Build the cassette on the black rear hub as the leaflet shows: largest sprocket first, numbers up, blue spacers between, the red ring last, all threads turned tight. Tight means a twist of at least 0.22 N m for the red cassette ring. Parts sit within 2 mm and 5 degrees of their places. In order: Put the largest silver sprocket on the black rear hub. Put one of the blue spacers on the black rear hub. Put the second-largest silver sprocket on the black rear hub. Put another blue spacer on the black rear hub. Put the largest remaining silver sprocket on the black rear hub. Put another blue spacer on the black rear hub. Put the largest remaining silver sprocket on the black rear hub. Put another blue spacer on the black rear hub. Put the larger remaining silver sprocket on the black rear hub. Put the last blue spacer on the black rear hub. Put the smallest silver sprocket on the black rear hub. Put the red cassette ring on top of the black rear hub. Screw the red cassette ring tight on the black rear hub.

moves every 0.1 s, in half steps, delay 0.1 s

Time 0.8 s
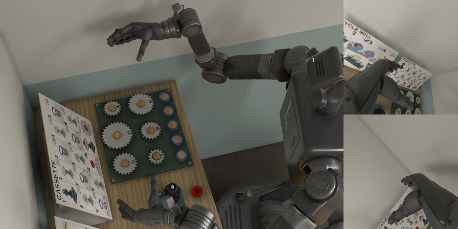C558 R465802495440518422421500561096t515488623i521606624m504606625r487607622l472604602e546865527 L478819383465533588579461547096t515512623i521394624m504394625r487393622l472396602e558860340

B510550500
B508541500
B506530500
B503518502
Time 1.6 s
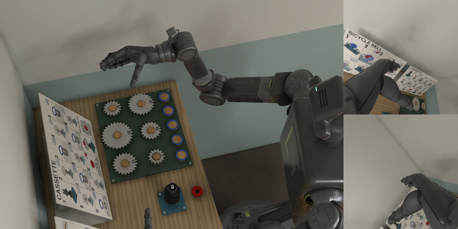C558 R461802474440517422421501561096t515488623i521606624m504606625r487607622l472604602e541865501 L474818362465534587579461547096t515512623i521394624m504394625r487393622l472396602e553860315

L501504494
hold
hold
hold
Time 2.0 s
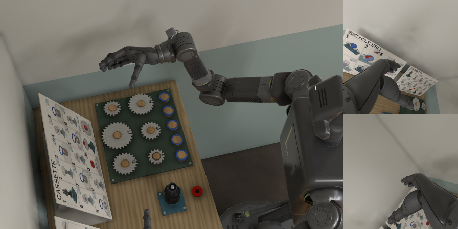C558 R460802474440517422421501561096t515488623i521606624m504606625r487607622l472604602e541865501 L474819362465534587579461547096t515512623i521394624m504394625r487393622l472396602e553860315

hold
R500516500504496501500
R498536502510492500500 L503502496
R493560507520488499500
R493572509527482498500
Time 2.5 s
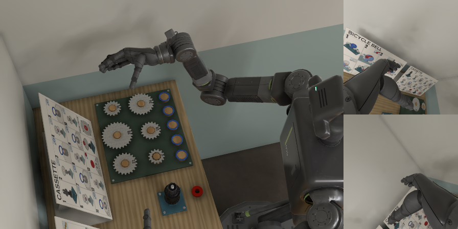C558 R460806474443521421419498558096t515488623i521606624m504606625r487607622l472604602e542866502 L474819362465534588579461547096t515512623i521394624m504394625r487393622l472396602e553860315

R491576509533478499500
R491574509535476499500
R489572506537476498500 L503502496
R491566505537476498500
